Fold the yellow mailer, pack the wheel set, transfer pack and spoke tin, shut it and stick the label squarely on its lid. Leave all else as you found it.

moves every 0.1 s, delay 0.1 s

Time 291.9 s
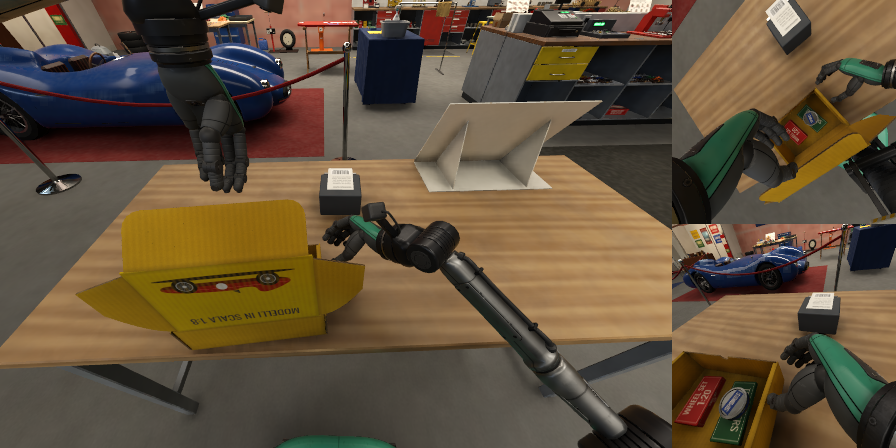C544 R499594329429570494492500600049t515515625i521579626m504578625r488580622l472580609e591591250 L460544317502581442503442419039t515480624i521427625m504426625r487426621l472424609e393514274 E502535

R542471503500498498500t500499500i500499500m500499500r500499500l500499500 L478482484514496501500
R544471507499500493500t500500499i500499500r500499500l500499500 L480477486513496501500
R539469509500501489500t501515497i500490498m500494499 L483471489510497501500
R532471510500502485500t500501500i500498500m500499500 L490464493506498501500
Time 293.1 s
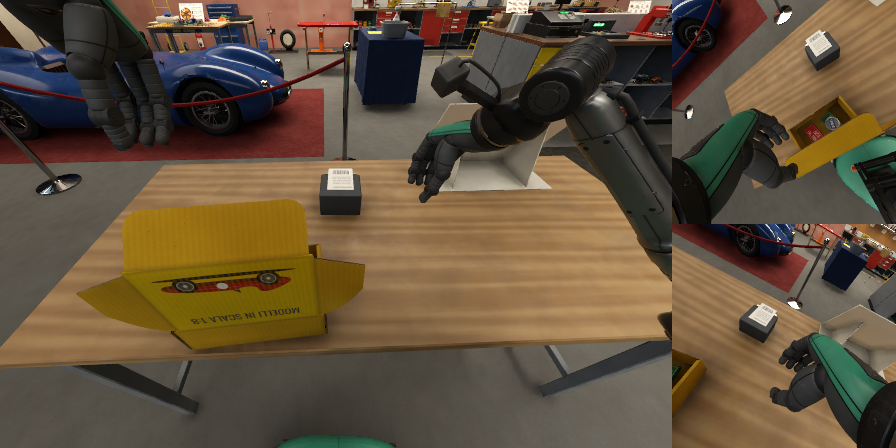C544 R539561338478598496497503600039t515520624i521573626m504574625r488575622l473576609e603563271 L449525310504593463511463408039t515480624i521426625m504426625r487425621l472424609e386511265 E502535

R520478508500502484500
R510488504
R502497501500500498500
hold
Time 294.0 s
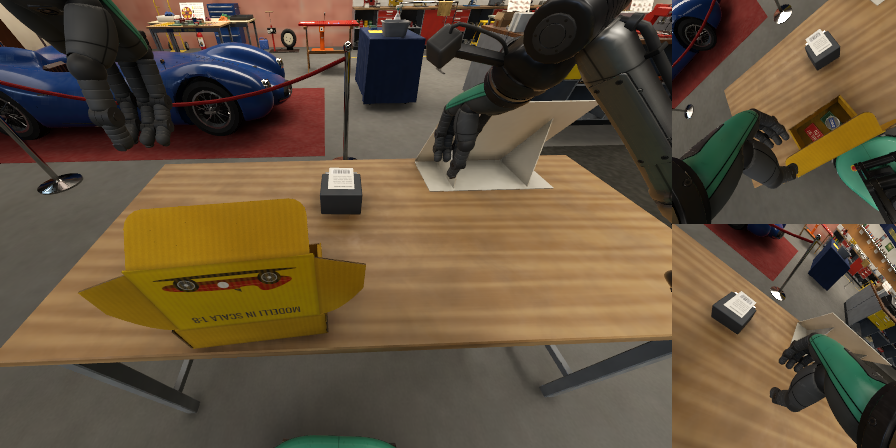C545 R548553342499600496501504600039t515520624i521573626m504574625r488575622l473576609e599554274 L449525310504593462511462408039t515480624i521426625m504426625r487425621l472424609e385511262 E502535

B461520517
B455523520
B452524522
B451524523
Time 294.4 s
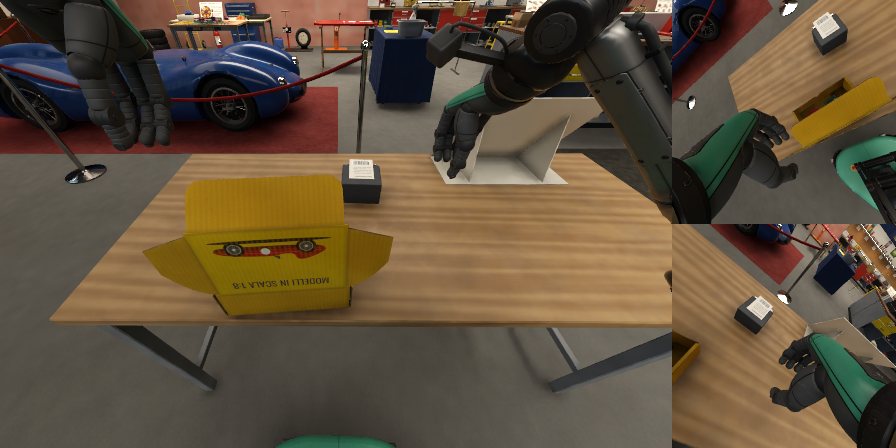C544 R548553342500600497501503600039t515520624i521573626m504574625r488575622l473576609e601554276 L449525310504593463511462408039t515480624i521426625m504426625r487425621l472424609e386511265 E502535

L501500501 B452523522
B456521519
B463519517
B472515513
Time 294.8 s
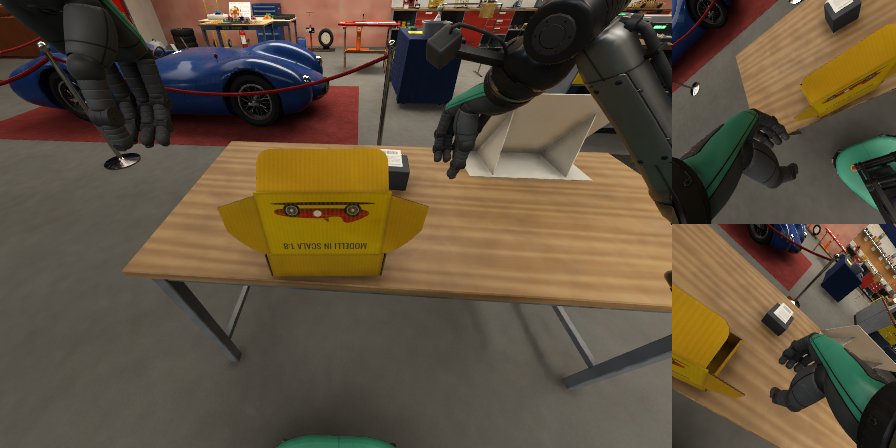C544 R548553342500600497501503600039t515520624i521573626m504574625r488575622l473576609e601554277 L449525310504593463510463408039t515480624i521426625m504426625r487425621l472424609e386511265 E502535

B482509508
hold
hold
hold
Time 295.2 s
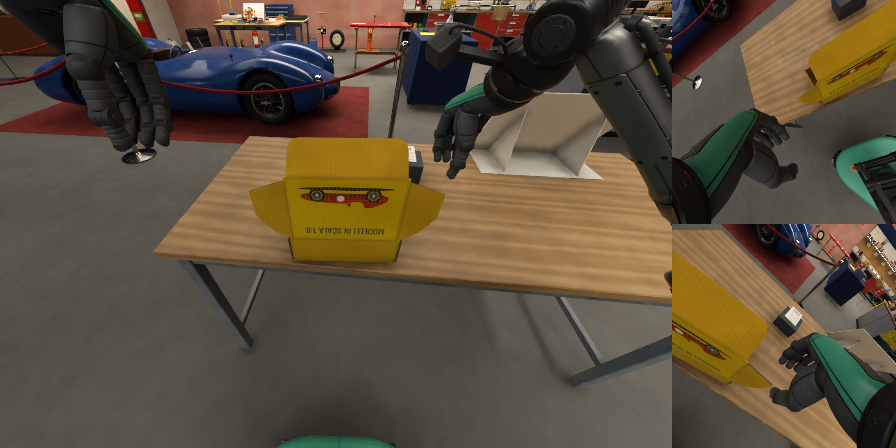C544 R548552342500600497501503600039t515520624i521573626m504574625r488575622l473576609e602554277 L449525310504593463510463408039t515480624i521426625m504426625r487425621l472424609e387511266 E502535

hold
hold
hold
hold
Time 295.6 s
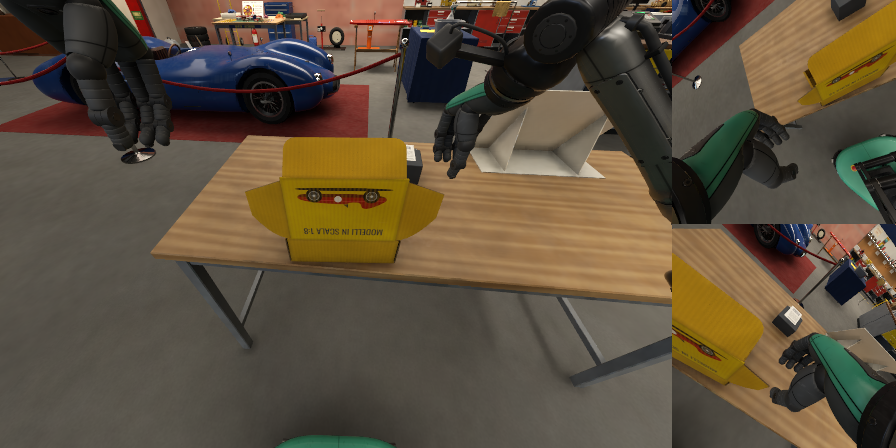C544 R548553342500600497501503600039t515520624i521573626m504574625r488575622l473576609e601554276 L449525310504593463511462408039t515480624i521426625m504426625r487425621l472424609e386511265 E502535

hold
hold
hold
R499515499 L505511514505503500500
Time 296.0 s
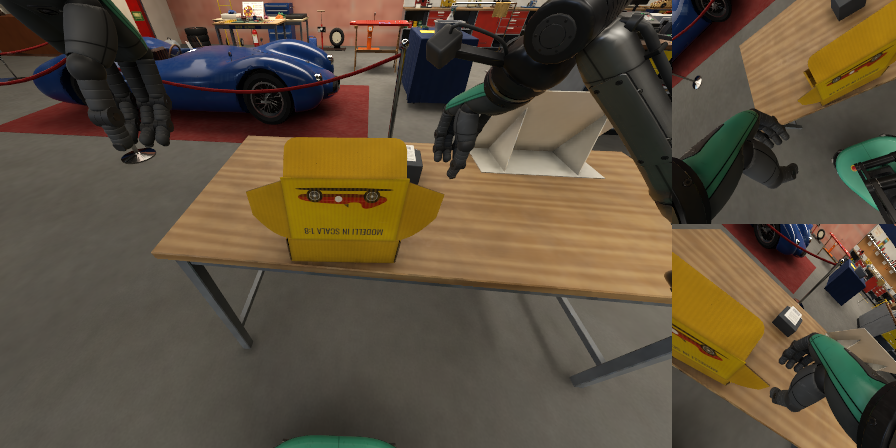C544 R548553342500600497501503600039t515520624i521573626m504574625r488575622l473576609e601554276 L449525310504593463511462408039t515480624i521426625m504426625r487425621l472424609e386511265 E502535

R499528499 L511523529510505500500
R500522501 L513529536511506500500
R500507501 L513528536511507500500
L513528536512507500500
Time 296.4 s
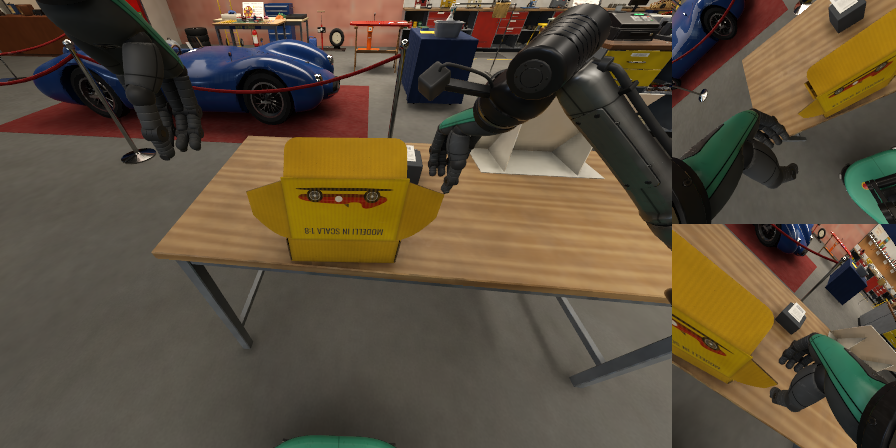C544 R547561342500600497501503600039t515520624i521573626m504574625r488575622l473576609e602557274 L453533321502596473505473404039t515481624i521426625m504426625r487425621l472424609e387514268 E502535

L512528535512506500500
L512529535512506499500e503509507
L512531533512506499500e502508506
L510536524509505500500
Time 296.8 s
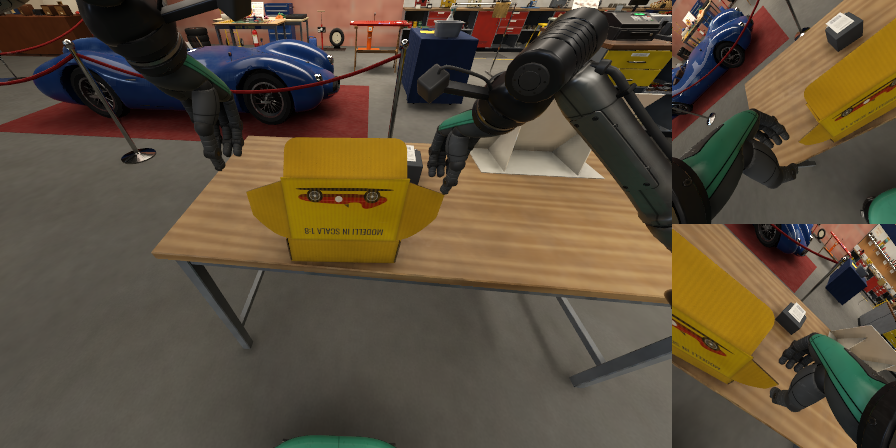C544 R547561342500600497501503600039t515520624i521573626m504574625r488575622l473576609e602558273 L458546337500599488496488401039t515481624i521426625m504426625r487425621l472424609e389518272 E502535

L506539514506503500500
L502525507
L500509502
hold
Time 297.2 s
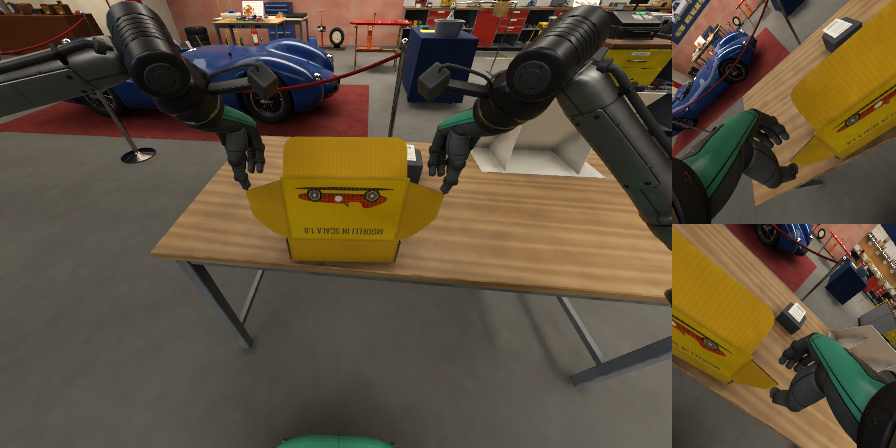C544 R547561342500600497501503600039t515520624i521573626m504574625r488575622l473576609e602557273 L461559345500600497491497400039t515481624i521426625m504426625r487425621l472424609e389523273 E502535

hold
R500512500t500503500i500497500m500498500r500496500l500497500 L500511499t500497500i500502500m500503500r500502500l500502500
R499523500499500500500t500505500i500495500m500496500r500494500l500495500 L499523499499500500500t500495500i500504500m500505500r500505500l500504500
R499528500498500500500t500505500i500494500m500496500r499494500l500495500 L499528499498499500500i500504500m500505500l500504500
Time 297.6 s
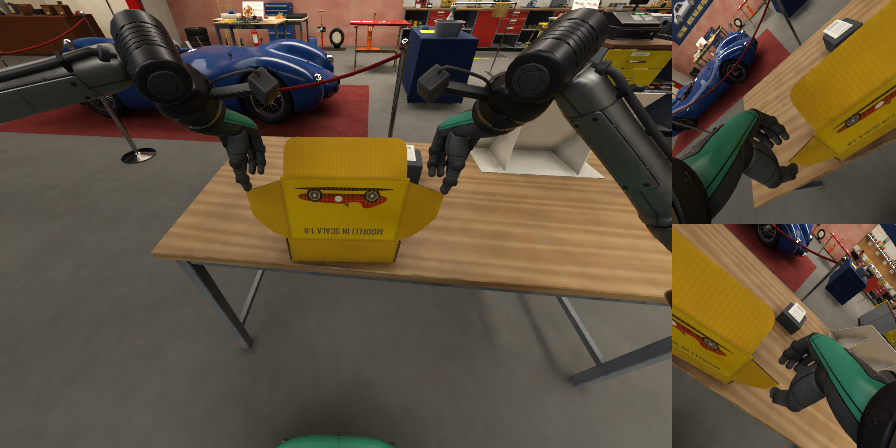C544 R547562342500600497501503600038t515520624i521573626m504573625r488574622l473576609e603558273 L461562345500600498491498400038t515480624i521427625m504427625r487426621l472424609e388524273 E502535

R499526500t500504500i500494500m500496500r499494500l500495500 L499525499t500496500i500504500m500505500r500504500l500505500
R499516500t500504500i500494500m500496500r500494500l500495500 L499515500i500504500m500505500r500504500l500505500
Rt500504500i500494500m500496500r500494500l500495500 Lt500497500i500504500m500505500r500504500l500505500
Rt500504500i500494500m500496500r500494500l500495500 Lt500497500i500504500m500505500r500504500l500505500
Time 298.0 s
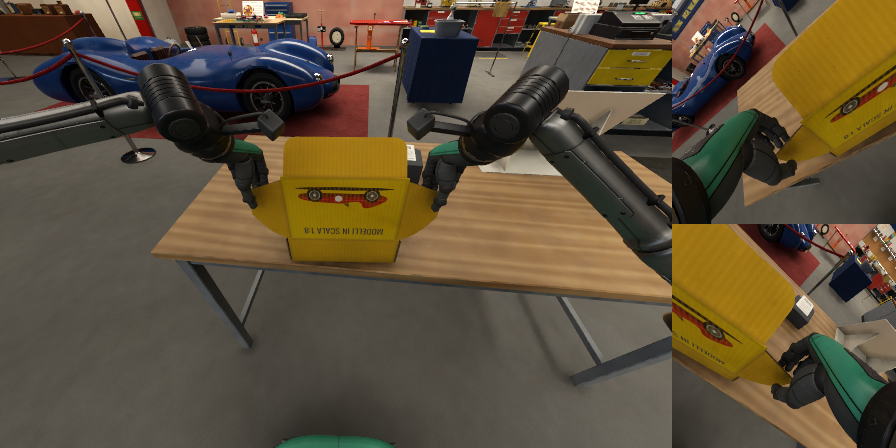C544 R547573342500600495501505600025t515526624i521565626m504568625r487566622l473569609e603562270 L460572345500600496492496400027t515475624i521432625m504434625r487432621l472430609e388527273 E502535

Rt500504500i500494500m500496500r500494500l500495500 Lt500497500i500504500m500505500r500504500l500506500
Rt500504500i500494500m500496500r500494499l500495500 Lt500497500i500504500m500505500r500504500l501506500
Rt500504500i500494500m500496500r500494499l500495500 Lt500497500i500505500m500505500r500504500l501506500
Rt500504500i500494499m500496500r500494500l500495500 Lt500496500i500505500m500505500r500504500l500506500
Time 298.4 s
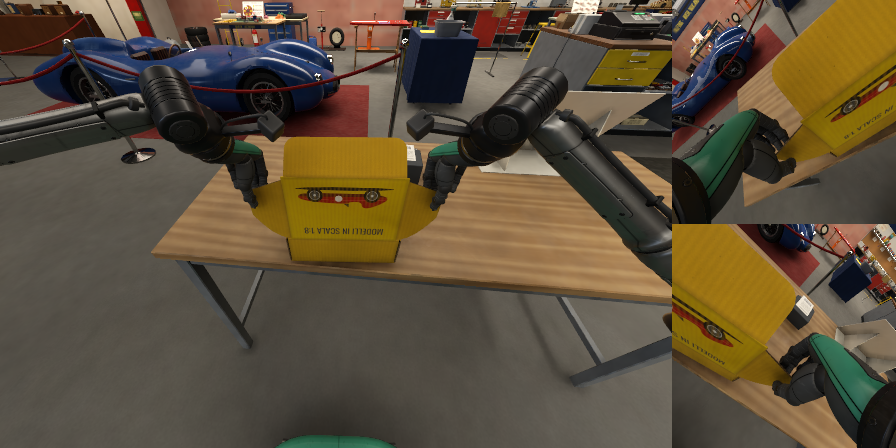C544 R547573342500600495501505600014t515531624i521557626m504563625r487558622l473562609e603562270 L460572345500600496492496400018t515471624i521437625m504440625r487437621l472438610e388527273 E502535

Rt500505500i500495499m500496500r500495500l500495500 Lt500496500i500505500m500505500r500504500l500506500
Rt500505500i500497500m500495500l500495500 Lt500496500i500505500m500505500r500505500l500506500
Rt500505500m500495500l500495500 Lt500496500i500505500m500505500r500505500
Rt500499500i501500500m500495500 Lt500496500i500505500r500505500
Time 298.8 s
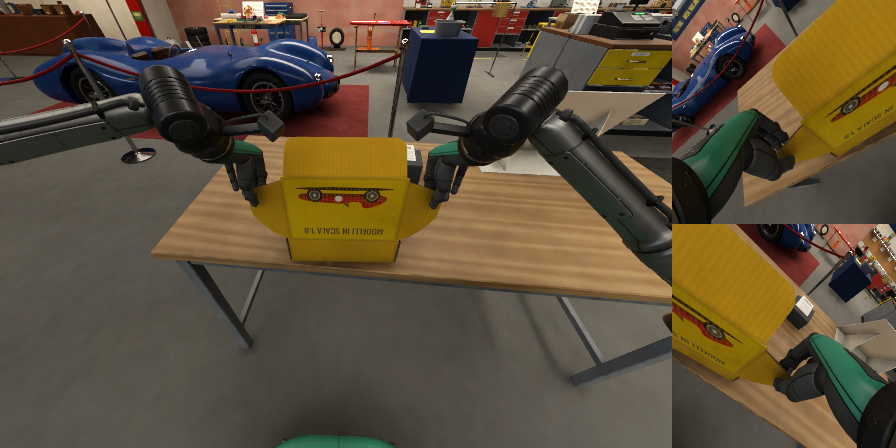C544 R547572342500600495501505600004t515536625i521552626m504557625r487551621l472556609e603562270 L460572345500600496492496400007t515467624i521444625m504447626r487442621l472445610e388527273 E502535

Ri500500499m500495500 Lt500496500i500505500r500505500
Rt501509497i499494498m500500499r500496500l500496500 Lt500495499i499503499m500502499r500507500l500503500
Rt502521493i499488496m500498498 Lt501484494i499508496m500505497r500506500l500504500
R500500500500498500500t503530487i498483493m500496497 L500500500500501500500t503474488i499512493m501508495
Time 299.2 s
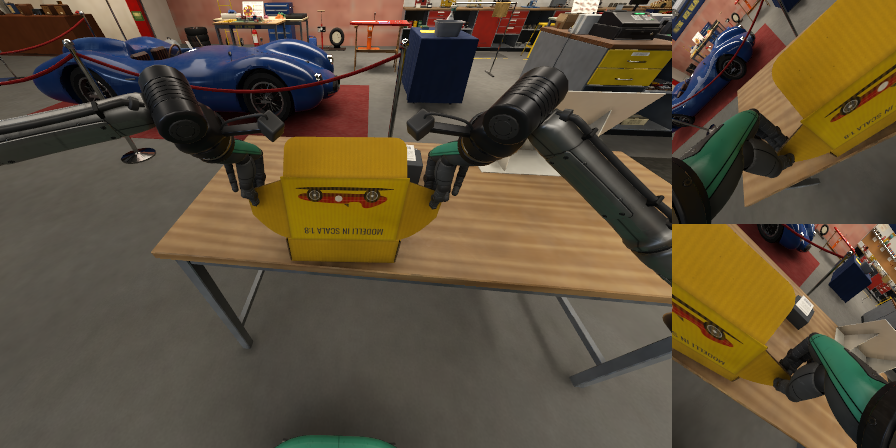C544 R547572342500600495501505600001t515536624i521551625m504552625r487550622l472552610e603562270 L460572345500600496492496400000t515464625i521449626m504449626r487449622l472448610e388527273 E502535

R500500502502492501500t503530486i498481491m500493496 L501500502501508499500t504472487i499514493m501509495
R500500504503485501500i496480490 L501500504503515498500i498515493m501511495
R499500505504482502500 L502500505504517498500
R499501506505482502500 L502500505504518497500e494501492
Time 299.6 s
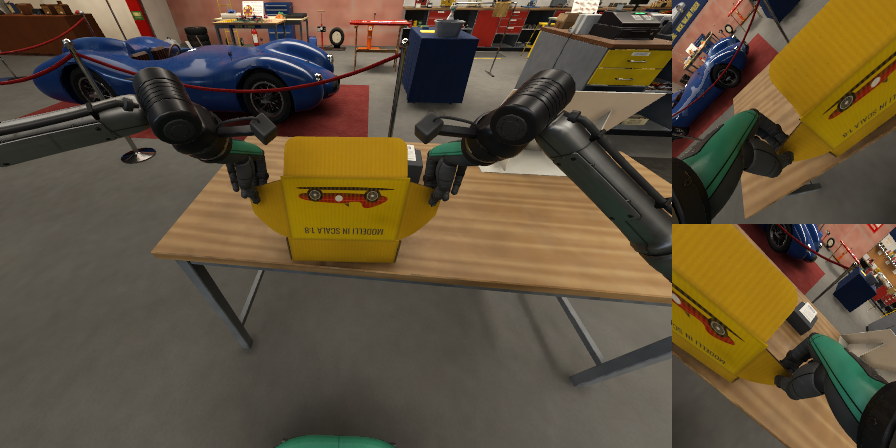C544 R547573343499600497489503599000t515540624i522552626m504552624r487547621l472549609e605562268 L461572346501600498480498402000t516461623i523449625m504450625r487453622l472451610e387528271 E502535

R499501506505482503500 L502500506505518496500t502473487m501509495
R498501506505482503500 L502501506505518496500
R498501506505482504500 L503501506505518496500
R497501507505482504500 L504501506505517495500
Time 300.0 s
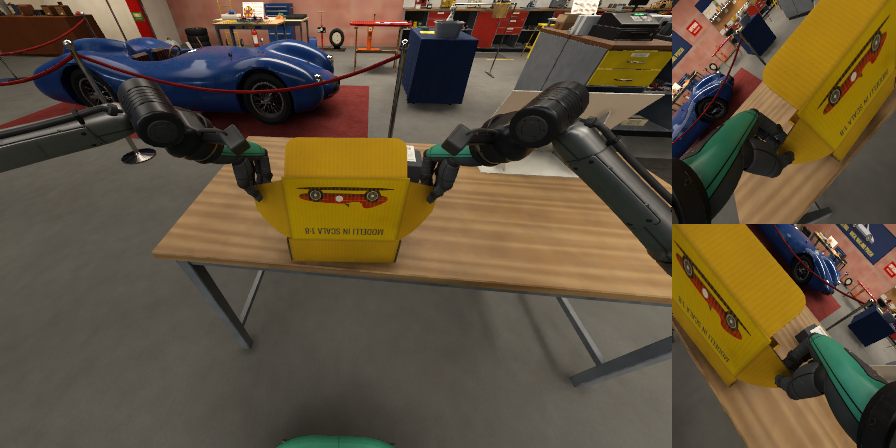C544 R546573346495600505460494591000t515540624i521552626m504552624r487547621l472549609e608564264 L461572349506600505452507412000t517461623i524448625m504451625r487453622l472451610e384530268 E502535

R497501507505482505500 L504501506505517495500
R496501507505482505500 L505501506504518495500
R496501507506482505500 L505502506504518494500i495517492
R495501507506482506500t504527487i498478490m501494497 L506502506504517494500
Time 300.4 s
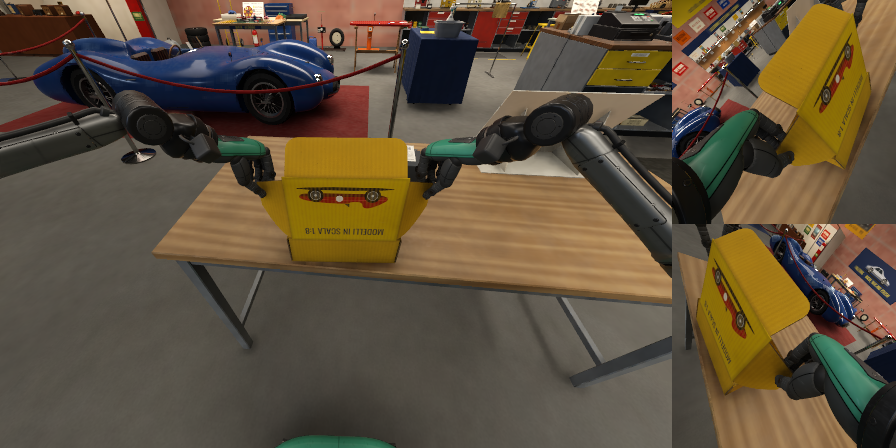C544 R545573349487599509440485579000t515540624i521552626m504552624r487547621l472549609e608565263 L463572352514599509434516426000t517461623i524448625m504451625r487453622l472451610e384532268 E502535

R495501507505483506500 L506502506504517494500
R494501506504483506500 L506502506504517493500
R494502506504483507500 L506503506503517493500
R494502506504482508500 L507503505503517493500
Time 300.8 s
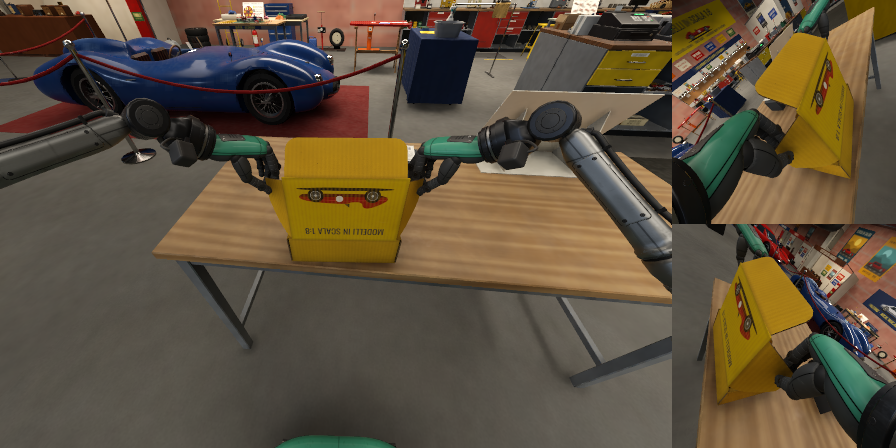C544 R542573352476597511424475559000t515540624i522552626m505553624r487547621l472549609e604567265 L466572355525596510420527446000t516461623i523448625m504450625r487453622l472451610e385537270 E502535

R493502506504482508500i497479490 L508503505502518493500t502475488m501511494
R493502505504483508500 L509503504502518492500e515512516
R493502505503483508500 L509503504501518493500e517510516
R492502504502482508500 L509503503501518494500e520509518
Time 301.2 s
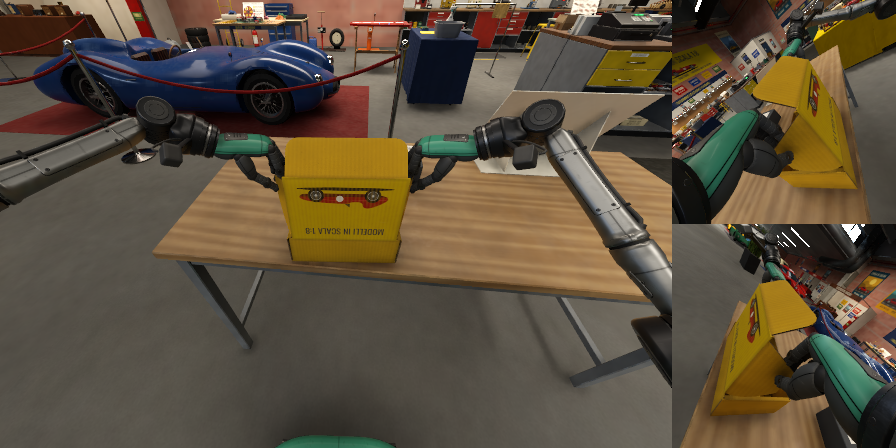C544 R539574354464593508414464536000t515539624i521552626m505553624r487547621l472549609e598568271 L469572357538592506412538470000t516461623i523448625m503450625r487453622l472451610e391542276 E502535

R491502504501481507500 L510502502500518495500
R491502503501481505500 L510502501500519496500
R492501503501481504500 L510502501500519497500
R493501502500483504500 L508502501500517497500
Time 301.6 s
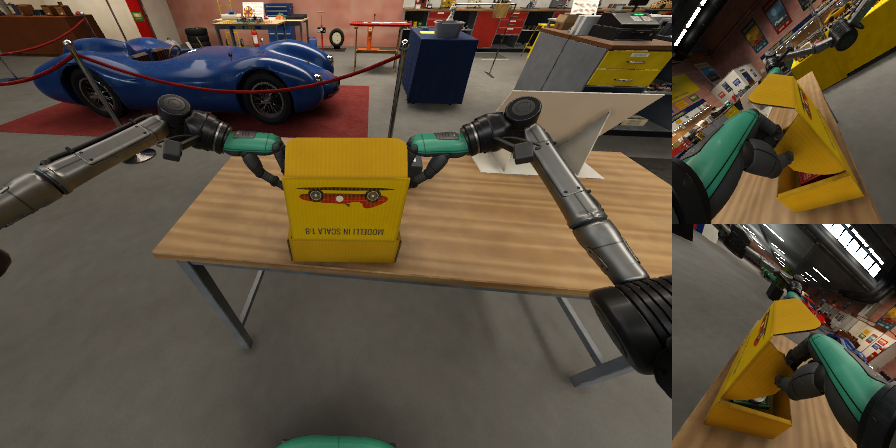C544 R534574356457590497410457508000t515539624i521553626m505553625r487547621l472549609e587564282 L474573358544590495410544497000t515461623i523448625m502450626r487453622l472451610e404545287 E502535

R498501500500495503500 L502501500500505499500
R504500498500509501500 L496501498500492500500m503512493
R508500496500515500500 L492500496500485501500
R509500496500516500500 L492500496500484501500
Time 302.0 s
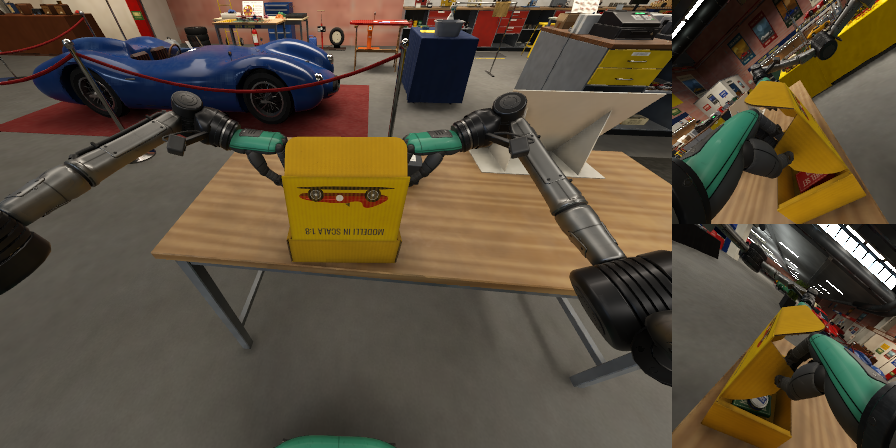C544 R534574356457590495410457505000t515539624i521553626m505553625r487547621l472549609e586563282 L474573358544590493410544501000t516461623i522448625m502450626r487453622l472451610e404545286 E502535

R508500497500517500500e523511478 L493501497500484501500e475496480
R508501498500517499500 L493501498499484502500
R508501497499516499500 L493501497499484503500i497518491m504513492
R507500496499516498500 L494501497499484504500
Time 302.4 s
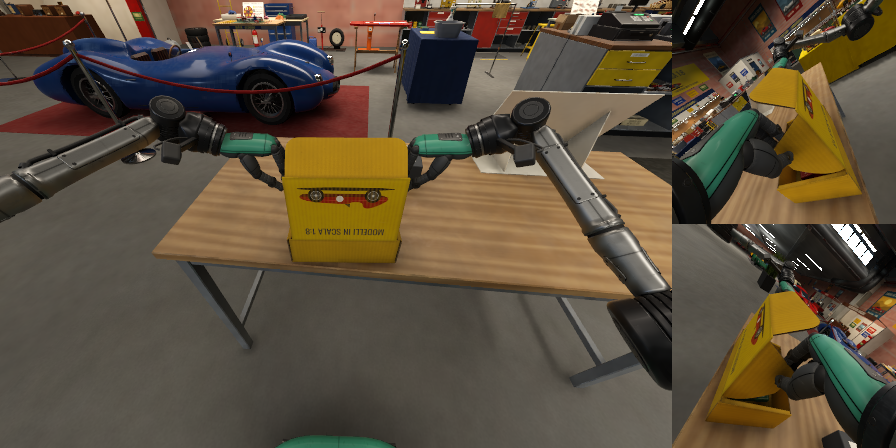C544 R537574355461592505412461526000t515540624i521553626m505553625r487547621l472549609e595567274 L471573357540591502411540479000t515461623i522448625m501450626r487453622l472451610e394543279 E502535

R506500496499516497500t504526488i498477489 L494501497499484504500
R505500496499515497500i498476489 L494501496498485505500
R505500496498515497500 L495501496498485505500t503475489i499517492
R505500496498514496500 L495501497498486505500
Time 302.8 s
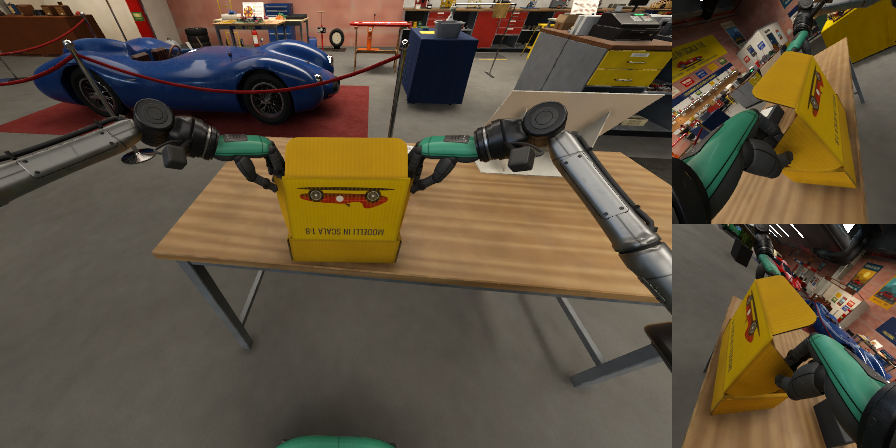C544 R540574354469594511418468547000t515540624i521552626m505554625r487547621l472549609e602568268 L468573356532594509416533458000t515461623i520448625m502450626r487453622l472451610e388540273 E502535

R504500497499508498500 L497501498499491503500
hold
R500501501501500501500
R500501501 L500501501
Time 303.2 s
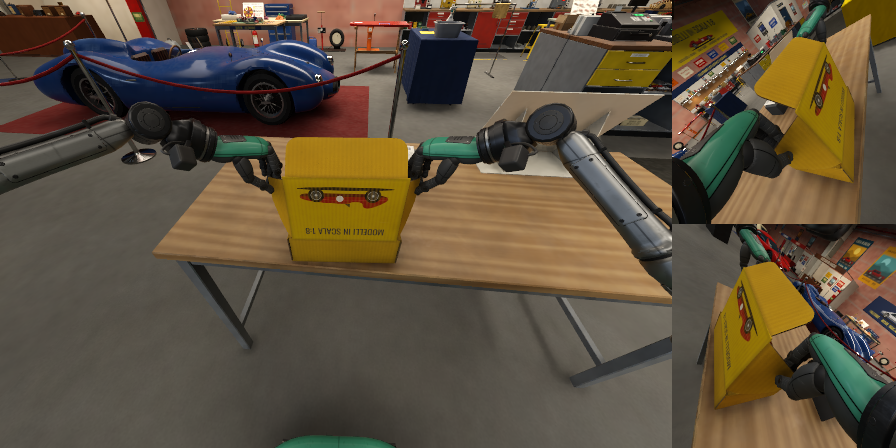C544 R542574353475596512424472559000t515540624i520552626m505553625r487547621l472549609e605567265 L466573355527596512421529446000t515461623i520448625m502450626r487453622l472451610e385537270 E502535

hold
Rt503520492i499482492m500495497 L500501500t501481492i499513494m503511493
Rt501507498i500494498m500498499 Lt500493498i500504498m501504498
Rt500499500i500501500m500501500r500501500l500501500 Lt500501500i501500500m500499500r500499500
Rt500499500i500501500m500501500r500502500l500502500 Lt500501500i501499500r500498500l500498500
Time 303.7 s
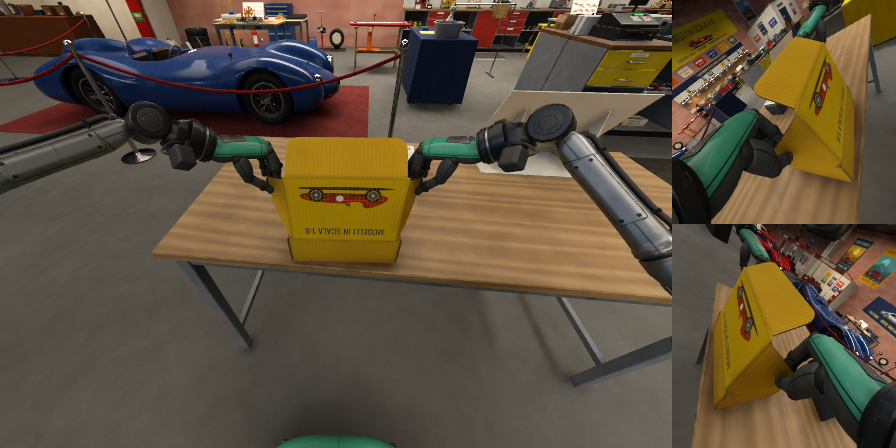C544 R542574353475596513424472558000t515539624i521553626m504554625r487547621l472549609e605567265 L466573355527596512421529446000t514461623i520447625m502449626r487453622l472451610e385537270 E502535

Rt500498500i500501500m500502500r500503500l500503500 Lt500502500i500499500m500499500r500497500l500497500
Rt500498500i500502500m500502500r500503500l500503500 Lt500502500i500498500m500498500r500497500l500496500
Rt500495500i500507499m500506500r500507500l500505500 Lt500506500i500494499m500493499r500493500l500493500
Rt500488500i500515500m500511500r500516500l500517500 Lt501513501i500488500m500486500r500483501l499484500
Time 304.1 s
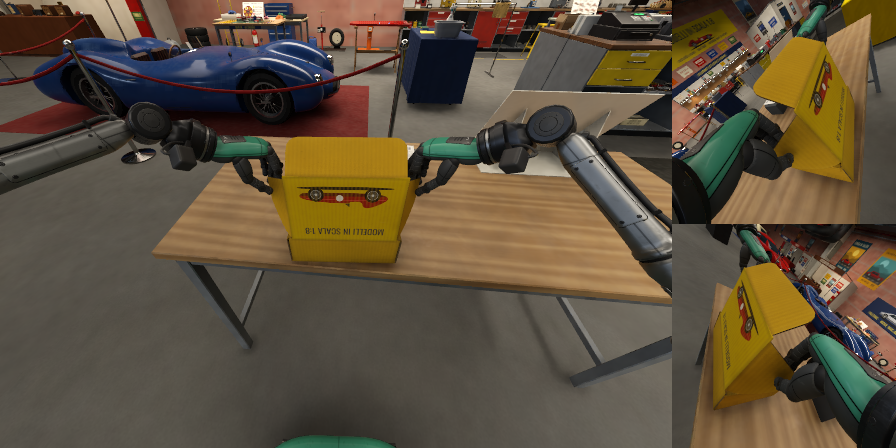C544 R542574353474596513424472558005t514536624i521555626m504556625r487551621l473553609e605567265 L466573355527596512421529446004t514464623i520445625m502447626r487450621l472448609e385537270 E502535

Rt501484500i500516499m500515500r500520501l499519500 Lt501516501i500484500m501486499r500480501l499484500
Rr500514500l500513500 Lm501487500r500486500l500484500
Rt500494500r500508500l500508500 Lt500505500m501492500r500492499
Rt500499500 Lt499500500m501496500
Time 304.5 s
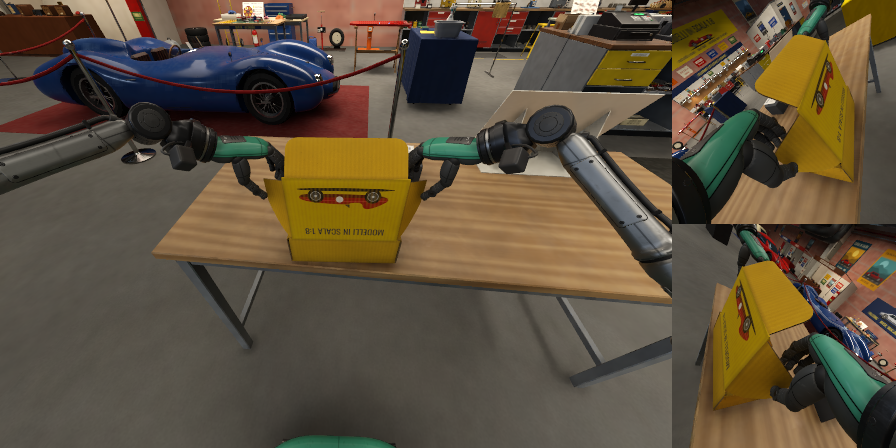C544 R542574353474596513424471558036t515521624i521571625m504572625r487570622l472571610e605567265 L466573355527596512421529446036t515480624i520429625m503430625r487430622l472428610e385537270 E502535

Lt500499500m501499500
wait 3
R501497499 L499498499
R504487497499502499500 L496487498499498501500
R507475495499503499500 L493475496499497501500e496487495
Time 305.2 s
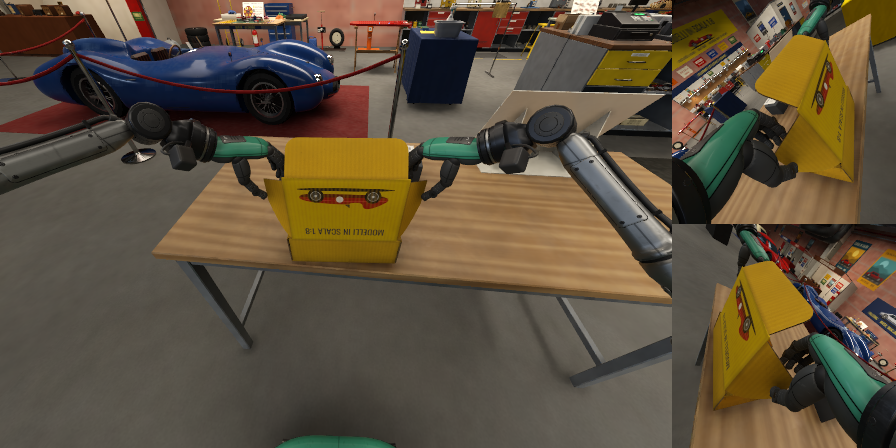C544 R542573352474596513424472558037t515521624i521572625m504572625r487573622l472575610e606566265 L466572355526596511421528446037t515479624i520428625m504427625r487427621l472425610e385536269 E502535

R508469495500503499500 L492468495500497501500
R508471495500503499500 L492470495500497501500
R505482497 L495482497499498501500
R502494499499501500500
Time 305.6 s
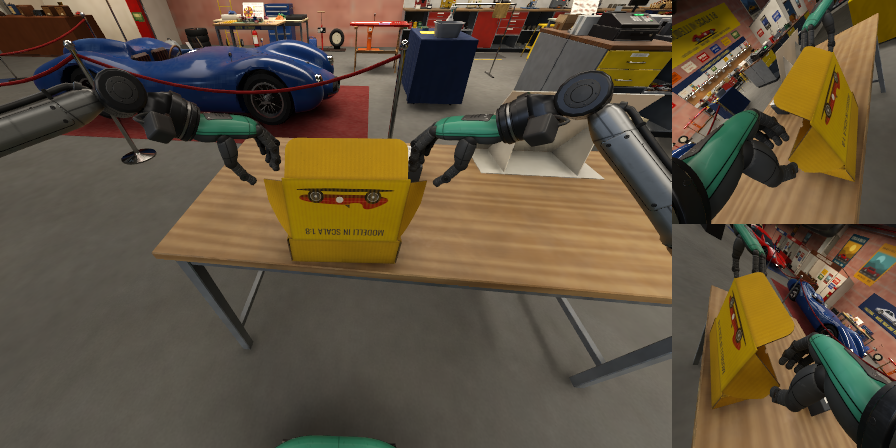C544 R545561351476596514426473562037t515521624i521572625m504572625r487573622l472575610e607562266 L463560353524596512423527442037t515479624i520428625m504427625r487427621l472425610e383532267 E502535

hold
hold
R507494496499507498500t500497500i500504500m500503500r500504500l500504500 L492494497499493502500t500503500i501496500m500497500r500497500l501496500
R514488493497514496500t500492500i500509500m500509500r500510500l500509500 L485488494497486504500t500508500i501491500m500491500r500491500l501491500
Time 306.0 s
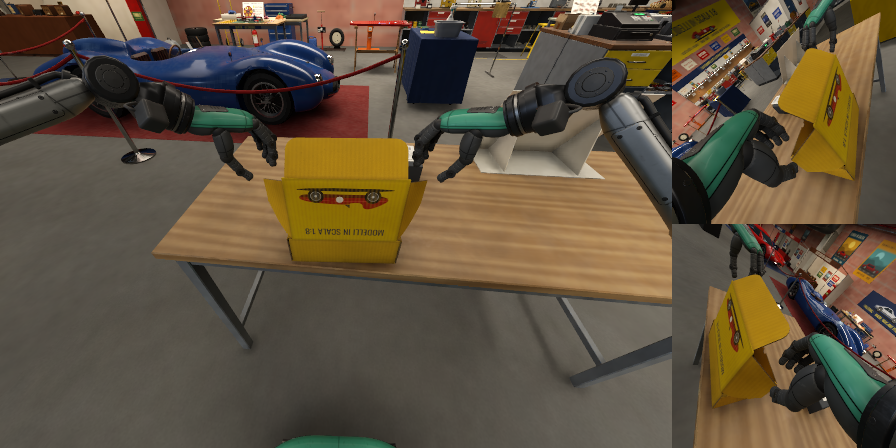C544 R546561350477596513427474564037t515521624i521572625m504573625r487573622l472575610e608561265 L462560353524597511424526441037t515479624i521428625m504427625r487427621l472425610e383531266 E502535

R517486491496517497500t500488500i500512500m500512500r500512500l500512500 L483485492496483503500t500512500i500488500m500488500r500488500l500488500
R515489491496517500500 L485489492496483500500i500491500
R511495493496515505500 L489495494497484495500
R507500495497513509500 L492500495497486491500
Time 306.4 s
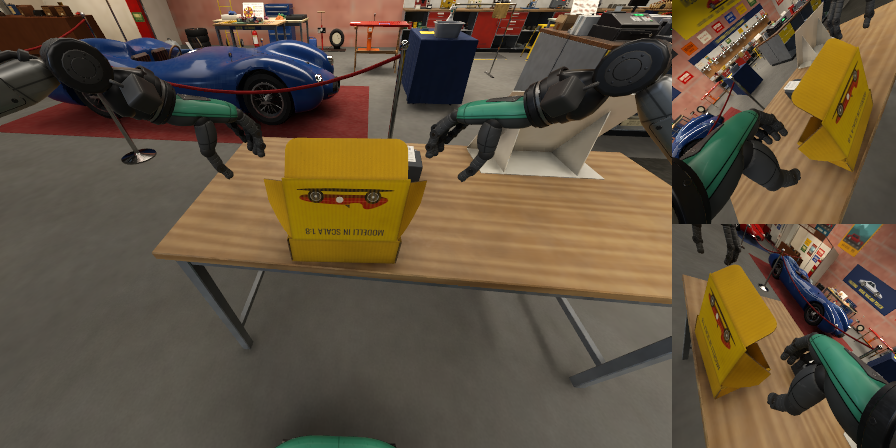C544 R553555347482597513445479581060t515509624i521584625m504585625r487585622l472588610e613558261 L455555350519597511441521422060t515491624i521416625m504415625r487415621l472412610e379529260 E502535

R504503496498512513500 L496503496497488488500
R502505496499510515500 L499505496498490485500
R500506497499509516500 L500506496499491484500
R500507497499509516500e508505478 L500507496499491484500
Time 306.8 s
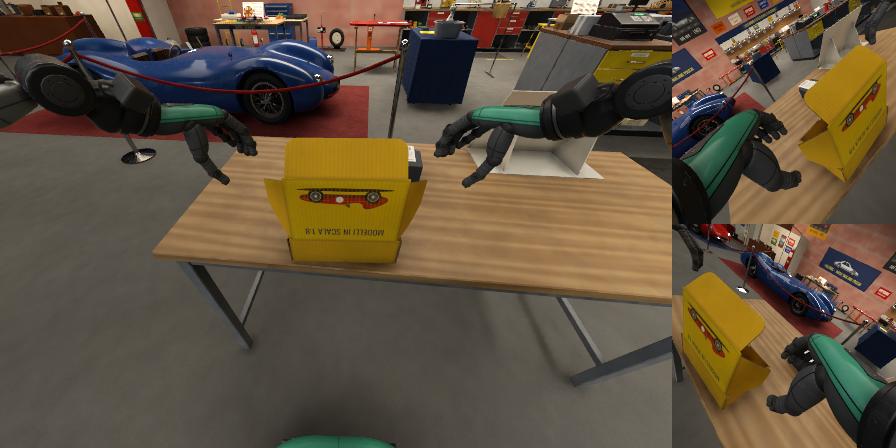C544 R553557345465593515464472589062t515508624i521585625m504585625r487585622l472588610e616561252 L454556348536592513460528413062t515491624i521415625m504415625r487414621l472412610e376531253 E502535

R500508497500509515500 L501508497499491485500
R499508497500509515500 L501508497499492485500
R499508497500509516500 L501508497499492484500
R499508497500509516500 L501508497499491484500
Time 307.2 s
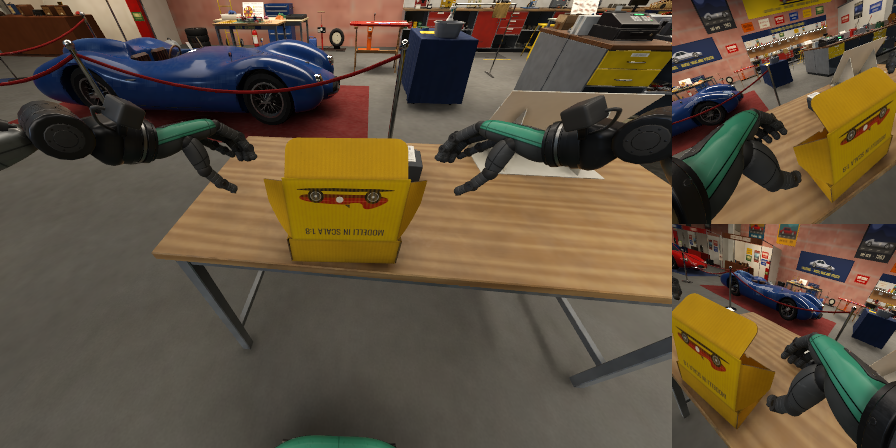C544 R552559344449584520482467593062t515508624i521585625m504585625r487585622l472588610e619562245 L455559347552584517476533409062t515492624i521415625m504415625r487414621l472412610e374533249 E502535

R499508496499508516500 L501508496498491484500
R499508496499508516500 L501508496499491484500
R499509497500509516500 L501508497499491484500
R498509497500509515500 L502508496499491485500
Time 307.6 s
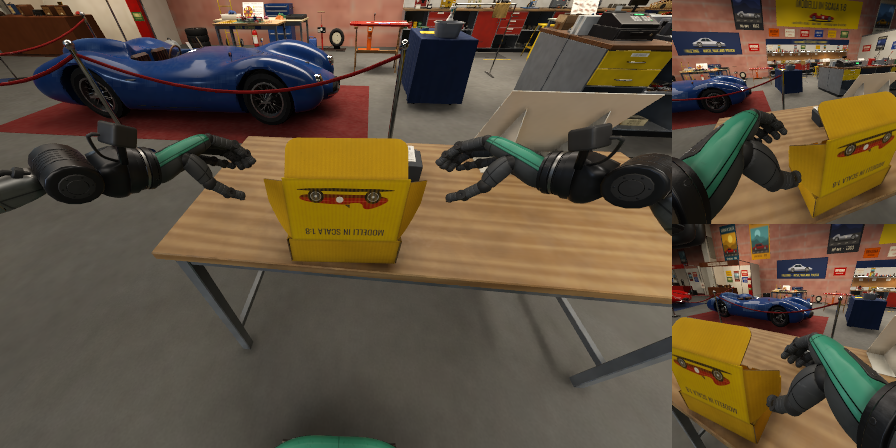C544 R551563343432567528505466594062t515508624i521585625m504585625r487585622l472588610e619568234 L456562346570567525500535406062t515492624i521415625m504415625r487414621l472412610e373535243 E502535

R499508497500508513500 L502507496499492486500
R499506497500507512500 L502506497499494488500
R498506497500506511500 L502506497498494489500
R498506497499506511500 L501506497499493488500
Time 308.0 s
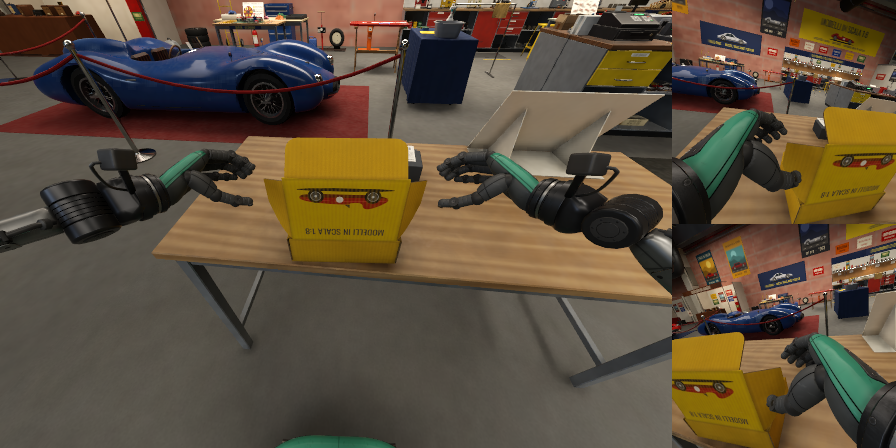C544 R550565342424554536520468592062t515508624i521585625m504585625r487585622l472588610e616574229 L457564345578555531515532406062t515492624i521415625m504415625r487414621l472412610e372536241 E502535

R498506498499506512500 L501506497499493487500
R498506498500506511500 L502504498499494489500
R498504498500505508500 L502503499500495492500
R499503498500503506500 L501502498500497493500
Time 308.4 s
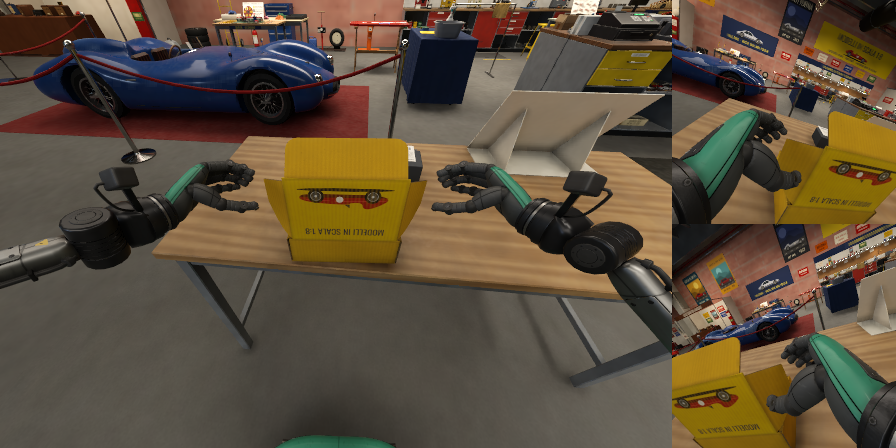C544 R549567341419541543534473590062t515508624i521585625m504585625r487585622l472588610e609583224 L458567344583542538529527408062t515492624i521415625m504415625r487414621l472412610e372539240 E502535

R499503499500503506500 L503502498500498494500e500509498
R499503499500503506500 L503502499500497494500
R499504498500503506500 L501504498499496493500e501516496
R498504498500505508500 L501503498499495492500e503524493
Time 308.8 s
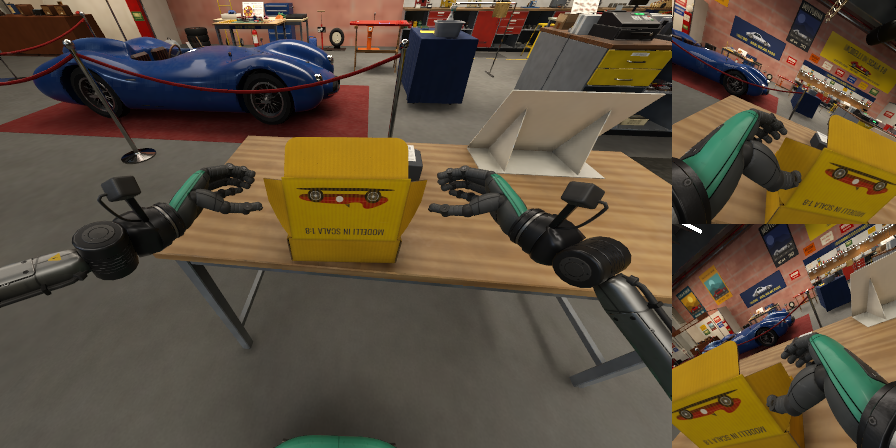C544 R549568341418533547541477588062t515508624i521585625m504585625r487585622l472588610e602590221 L459567343585533542536523410062t515492624i521415625m504415625r487414621l472412610e373543239 E502535

R498505497500506510500 L500507497499494490500e505531491
R498504497500505509500 L499505498500494490500e505528491
R499503499499503505500 L500503499e503516495
L500500500500499498500e501505498
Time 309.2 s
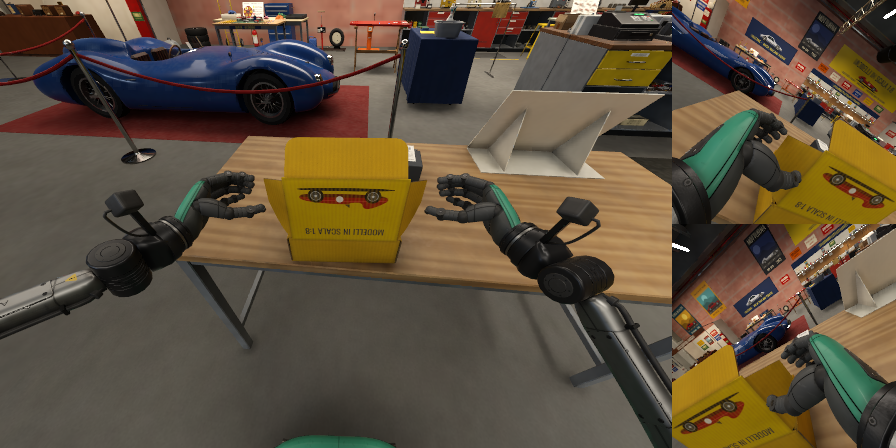C544 R548570340418523553550482585062t515508624i521585625m504585625r487585622l472588610e594595218 L459569343585523548545517412062t515492624i521415625m504415625r487414621l472412610e374552237 E502535

Le500501499
hold
R498502499501500500500 L503503499
R491510498502500501500 L511511499501500499500e509527499
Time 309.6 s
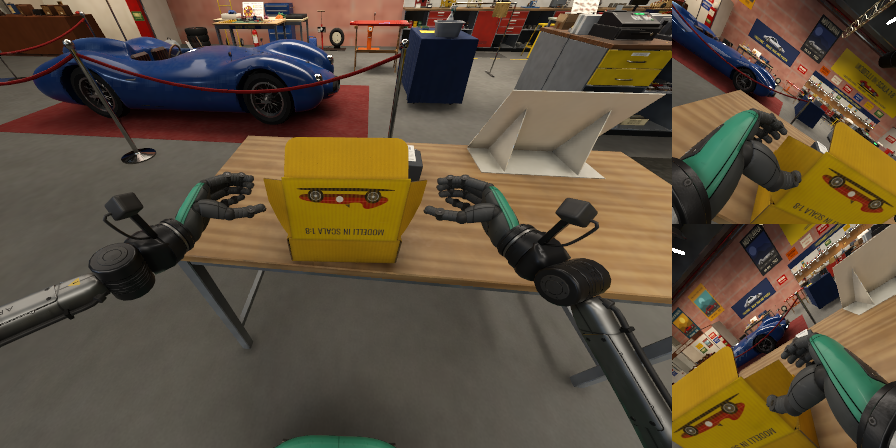C544 R548570340418522553551484584062t515508624i521585625m504585625r487585622l472588610e592596217 L459569343585522549546517413062t515492624i521415625m504415625r487414621l472412610e375554236 E502535

R485516498502499501500 L518516500502500499500e516543497
R483514500502499501500 L519514502502500499500e519541499
R484509502 L518508503502500499500e518532502
R485505505501500501500 L518504505502501499500e518528504
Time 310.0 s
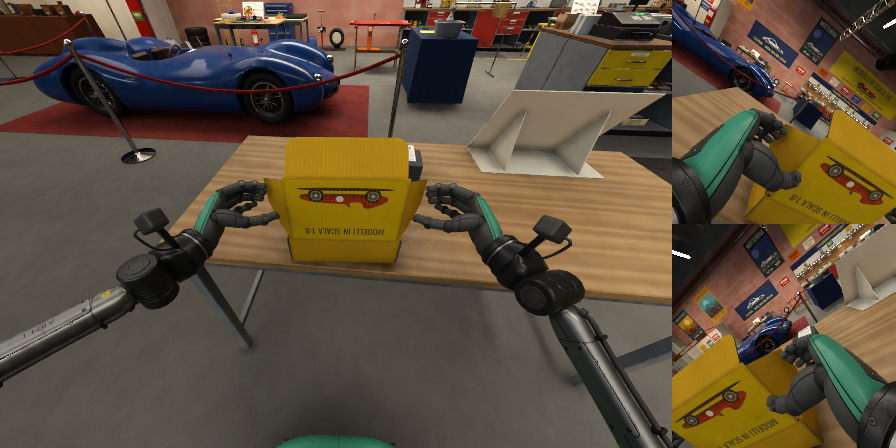C544 R542576340418519553551482584062t515508624i521585625m504585625r487585622l472588610e587599216 L466575343585519549546518413062t515492624i521415625m504415625r487414621l472412610e382571236 E502535

R485502508502500501500 L518502507502501499500e519527505
R485500509502499501500 L519500506503501498500
R485500508502499501500 L518500505501500499500
R484499506502500501500i501500500 L512499506496499503500
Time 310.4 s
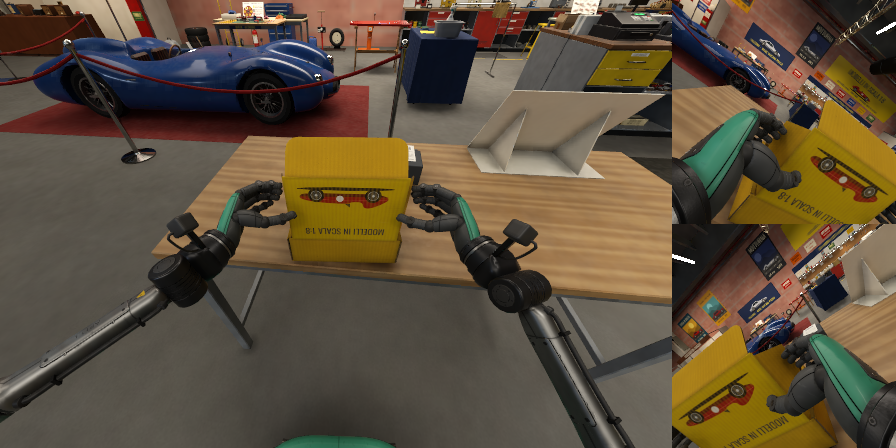C544 R537577343417517554550481584062t515508624i520586625m504585625r487585622l472588610e583601219 L473576346586516549546520413062t515492624i521414625m504415625r487414621l472412610e389580237 E502535

R485499505500500500500 L506499507491499506500
R491500506494500496500i501499501 L502500508488499508500i500501501
R497500508488501493500i501498501 L500501508486499509500i500502501
R499499509485501492500 L500501509486499509500
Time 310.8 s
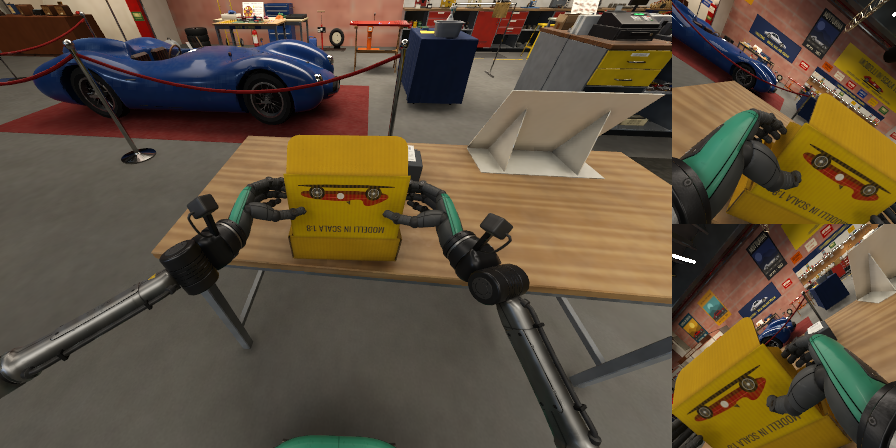C544 R531577346418519553550482584063t515508624i521587625m504585625r487585622l472588610e577603223 L476576349584527548546513412063t515492624i521413625m504415625r487414621l472412610e386573247 E502535

R499500509484501491500i501497500 L501502509486499509500
R499501509484501491500 L501502509485499509500
R499501510484501491500i500498500 L501502509485500509500
R499502510484501491500 L501502509486500509500i499502499
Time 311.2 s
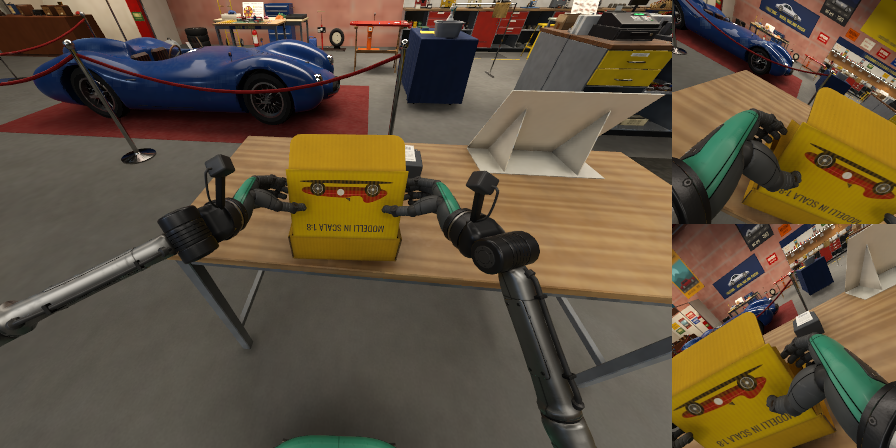C544 R531578349422541548551495586062t515508624i522585626m504585625r487585622l472588610e573604234 L476577352578547542547501412062t515492624i521415626m504415625r487414621l472412610e385565257 E502535

R499502509485500491500 L501502509486500510500
R499502509485499491500 L502502509486501509500e512491524
R499502510484499491500 L502503509485501509500e513491524
R499503510484499491500i499500500 L502504509485501509500i501500500
